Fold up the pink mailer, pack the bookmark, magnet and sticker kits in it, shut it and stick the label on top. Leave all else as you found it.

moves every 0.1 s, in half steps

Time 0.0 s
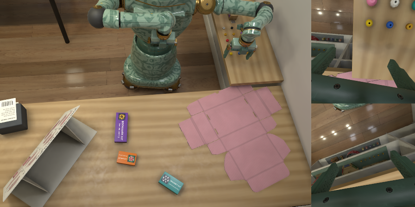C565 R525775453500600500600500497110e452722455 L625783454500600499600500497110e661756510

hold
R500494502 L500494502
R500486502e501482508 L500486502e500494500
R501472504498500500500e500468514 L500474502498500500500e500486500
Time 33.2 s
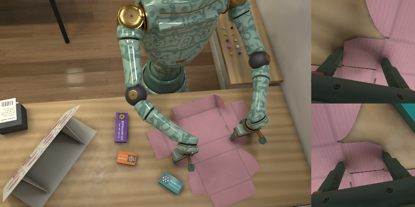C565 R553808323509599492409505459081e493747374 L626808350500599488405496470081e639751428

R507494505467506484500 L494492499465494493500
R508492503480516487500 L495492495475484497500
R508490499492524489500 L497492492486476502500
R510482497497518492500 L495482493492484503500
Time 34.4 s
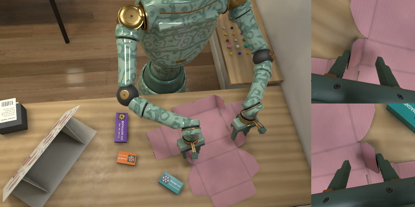C565 R561794325518595476407509465055e488745373 L618794347503595469407492464055e643750430

R540482523507498489500 L456482492500502514500
R542494522512500482500 L454494488499500520500
R539508517515500478500 L458508486498500527500
R534520515517498477500 L464520487496502529500
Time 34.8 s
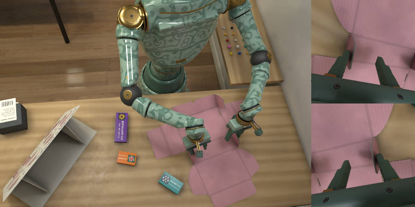C565 R570792329529594483409522466055e491746374 L609792344490594469409478465055e640751428

R532526514517498477500 L470524490496502529500
R526530511515498480500 L477530493498502527500
R517534508514498484500 L481534495499502522500
R509534507511498490500 L488536498502502514500
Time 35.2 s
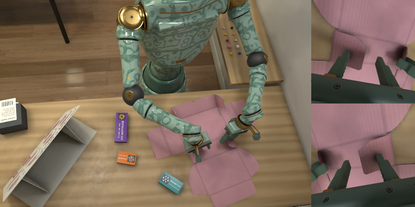C565 R575798331541591493413537467055e493751376 L604797342473591467413462467055e637755430

R505534505508498497500 L492532499505502505500
R502522502 L496522501
R500506500500498502500 L500506502502502498500
R492482497497500508500 L509482505503502492500
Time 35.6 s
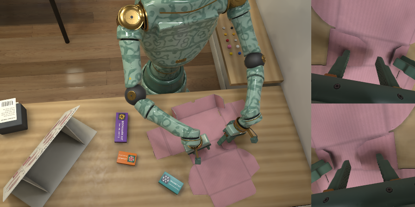C565 R576803332543590498414541468055e495752377 L603802342469590470414460468055e635756429

R480462491493500519500 L519460507507500481500
R464454485490498532500 L536454513514500470500
R453460484493498539500 L545462518520502467500
R468476488496498529500 L534478511515502478500
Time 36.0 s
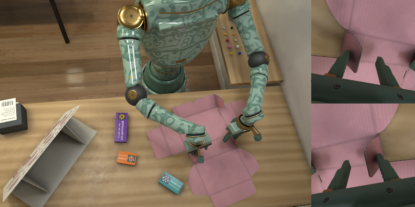C565 R571796330528596494409524466055e496745374 L608796344484596477409476465055e637749425

L513490504
R498498498 L500498502502500498500
R498498500
hold
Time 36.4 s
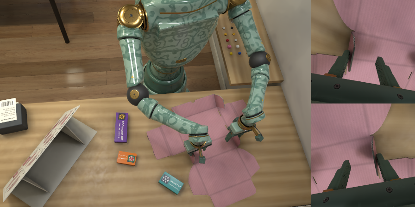C565 R568794328519598493408516465055e497743373 L611794345490598481408484465055e636747424

hold
hold
R498498502
hold
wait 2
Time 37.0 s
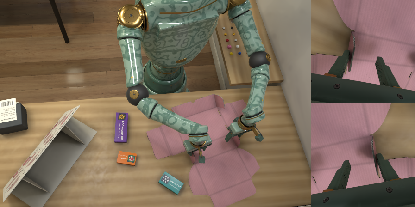C565 R568794329519598493408516465055e497743373 L611794345490598481408484465055e636747424

R467486521503500506504 L516484540508500497504
R431476540506498513510 L531474578513502494510
R407480543508498513500 L546480595513502494500
R400496534508498511507 L558496593514502496507
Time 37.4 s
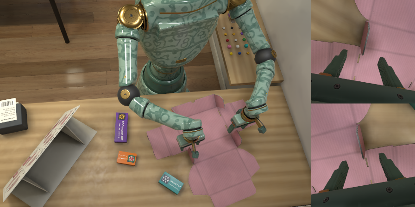C565 R556791335513599496407511465065e486742372 L617790357493599488407489465065e646747431

R392514521509498507500 L571514589512502500500
R387526514509500505507 L579526586510500503507
R387530512508500503500 L579532584508500503500
R399536512508500503500 L569536575507500503500
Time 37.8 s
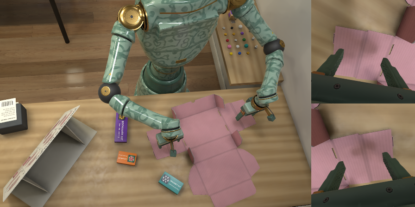C565 R533795338509600501407509465079e466744376 L632795375493600495407491465079e659749447

R435548509506500501500 L543548548505500503500
R473558506504500497500 L519558522
R494552501 L505552505500500502500
R500538500 L500538502
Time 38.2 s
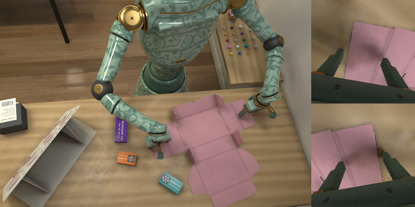C565 R524806339510599504407511465079e460748380 L638806382490599496407490464079e661753454

R500518502 L498520502
hold
hold
R510510511501492504500 L486508500503508495500
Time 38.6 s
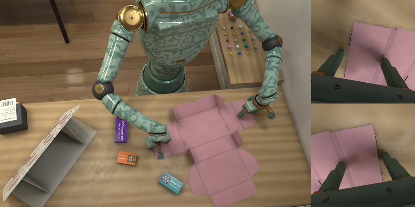C565 R524807339509600503407510465079e461749380 L638807382491600496407490465079e660754454

R518508516499486508500 L474508500505514491500
R520506515501488506500 L473506498503512495500
R513504508500496498500 L486502498498506500500
R507500505488500490500 L492498497484502500500
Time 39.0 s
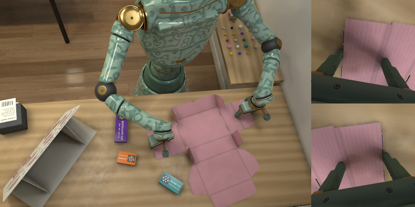C565 R526808340504600501409504459079e463749379 L635808382497600498405497470081e659754452

R507496503474500486500 L492494497471500496500e510518545
R507494503467502484500 L492492497465498493500
R507492503469506482500 L493490497465494493500
R508490499480516485500 L495490495473484496500
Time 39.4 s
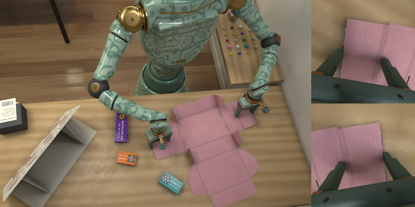C565 R526807340513597480408504460081e454751385 L635807381504597476405496469081e661757461

R509488495490524489500 L497488490486476502500
R507480495495518493500 L497480490493482505500
R508468501497506492500 L493468495493494505500
R511452507501500490500 L488454498493500507500
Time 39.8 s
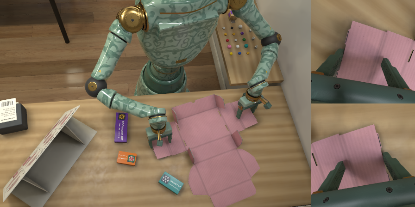C565 R527803339516595473405507471080e452750385 L636803380506595470409493459080e662757463

R517442508503498490500 L481444497495502509500
R525436509503498492500 L475434491497502508500
R534430511503498493497 L468430486497502507497
R545426518506496497500 L453426482501506506500
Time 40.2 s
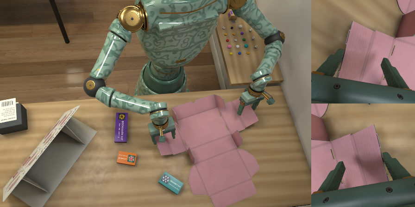C565 R531790341521594475406513470078e453746383 L631790379502594467409488460079e664752460

R558426524510492499481 L439426480507510507481
R575438530518488501500 L422436475516512510500
R588454536527486502478 L409452470520514515478
R600472538533488491500 L400472466520512529500e451492424
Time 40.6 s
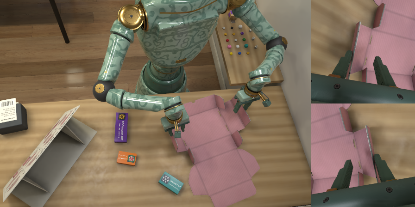C565 R545778347521597488408516464038e466740374 L616777374493597477407485466038e659746444

R605490540539492478490 L396492462516508542490e446516445
R596510537538496468500 L402512465509504547500e447540471
R581522531530500468500 L419522471500502544500
R547520520517500477500 L453518484498500529500
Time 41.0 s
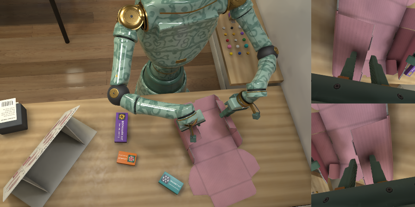C565 R565778354539591514415541468028e479745374 L596779366462591485414460468028e648752436

L483506494498498512500
hold
R498500500
L502502502
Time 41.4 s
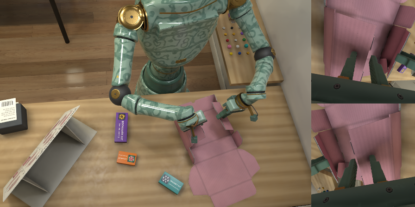C565 R567779355542589517417546469028e479747375 L594779366458589484417455468028e647754436

R498500498498500500519 L504500501500500498519
R470488474488500516500 L541490502501500480500
R433474443475502536532 L589476502504500457532
R422476418469502539500 L616478490503498451500
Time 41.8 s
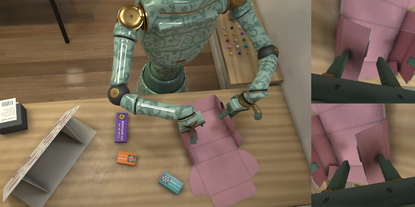C565 R561777350531595508412532466061e478741372 L603777366471595485411468467061e651748435

R430492405472502530500 L620492475498498460500
R457510397478502519500 L600510451496498470500
R490522400482502515494 L573522431497498476494
R524536424484502514500 L530536427499498478500
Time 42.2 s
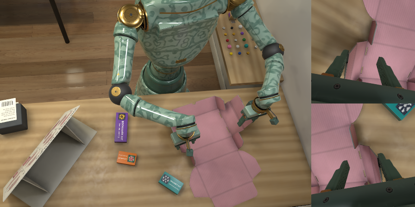C565 R552778329515598492408511464060e482737370 L624778356495598484407489466055e650742432

R546548457486502516483 L491548437499498480488
R548558483490502514500 L474560457500498484500
R536562497493502507487 L474564475499498490487
R523566505494500503500 L478566487
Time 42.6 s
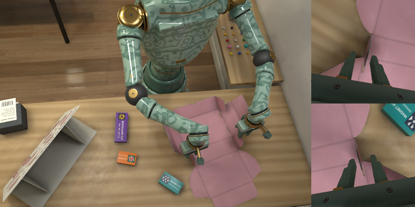C565 R560790323506599485406501465030e497740372 L622790346506599484407500464030e639745424

R517564508 L481564493
R511544507 L488544498
hold
R500500502
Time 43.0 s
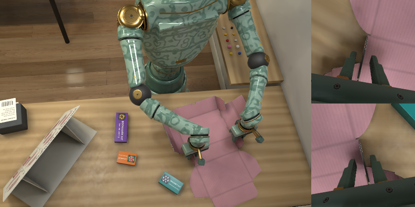C565 R563799324506599484407500465030e500744374 L619799345506599484407500464030e635748424

hold
hold
R500500500
R502500498 L502500498
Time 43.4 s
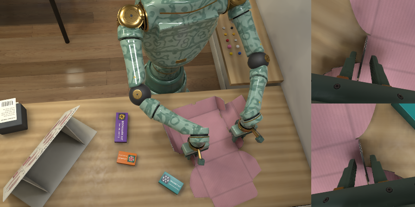C565 R563800324506599484406500465030e500744374 L619799345506598484407500464030e635748424

R505498489 L505500489
R506498485500500500470 L504498487
L503498492
hold
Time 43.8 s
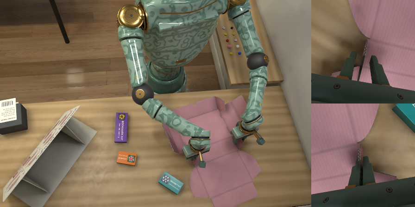C565 R564800321506599484407500465002e503743374 L620800343506598484407500464030e634747422

hold
R498496502492500497500 L499498504502500500495
R497490507472500490500 L495496511508500501500
R494486515457500484500 L490492518513500504495
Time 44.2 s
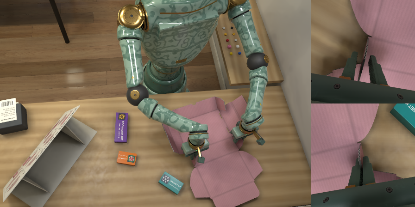C565 R563798322510595471406500465002e497745374 L620799344505599487407500464024e633747422

R493486521451498481500 L489490522513500506500
R493488523451498481500 L491492523513500506500
R493490523451498481500 L493494523513500504500
R493492521449498481500 L493494521513500504500
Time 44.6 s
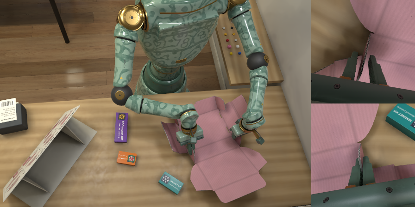C565 R561796327522577441406500465002e480752377 L618798349501600497407500464024e633746421

R493494523447498481500 L491492521515500504500
R495494521455498482500 L493494519513500504476
R498496514474498489500
hold
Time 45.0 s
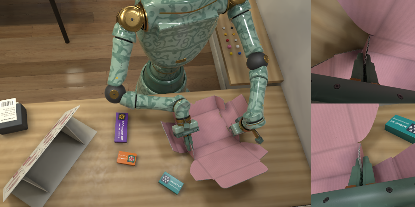C565 R560795330529558424406501465002e473758382 L617797352499600503407500464003e632745421

R500500500
hold
hold
R498496502498500500523
R497488507498500500535
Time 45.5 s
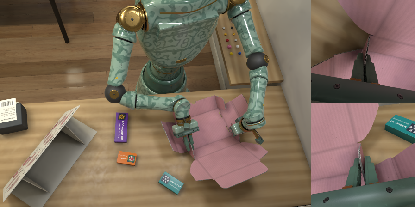C565 R560794330529558424407500464025e473758382 L617797352498600504407500464002e632745421

R491466521
R484444541498502498504
R474442560499504496500
R465452578501504494500
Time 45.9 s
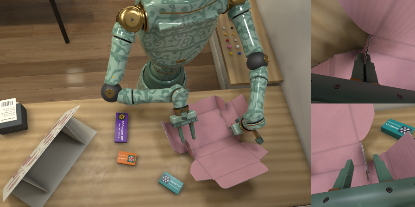C565 R556784340529557423406502466041e469758383 L617797352498600504407500464002e632745420

R454468589503506490500
R449482596502508488500
R452500592502508488500
R463516580501506490500
